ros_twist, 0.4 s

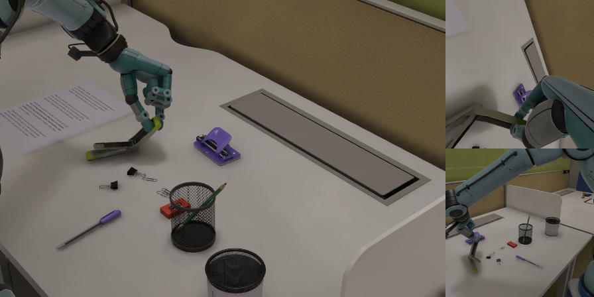R 419 590 835, 26 -49 -83, 70 69 -19, 0, tips 18 45 147, 19 66 149, 8 53 75, -12 51 67, -26 49 61. Camera 678 -700 1609, -7 84 -54, 100 9 0

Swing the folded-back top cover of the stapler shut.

twist: {linear: {x: -0.048, y: 0.021, z: 0.020}, angular: {x: -0.27, y: -0.59, z: -0.21}}
gripper: {position: 0.000}
thumb: {thumb_x: 0.000, thumb_y: 0.000, thumb_z: 0.000}
index: {index_x: 0.000, index_y: 0.000, index_z: 0.000}
middle: {middle_x: 0.000, middle_y: 0.000, middle_z: 0.000}
ring: {ring_x: 0.000, ring_y: 0.000, ring_z: 0.000}
little: {little_x: 0.000, little_y: 0.000, little_z: 0.000}
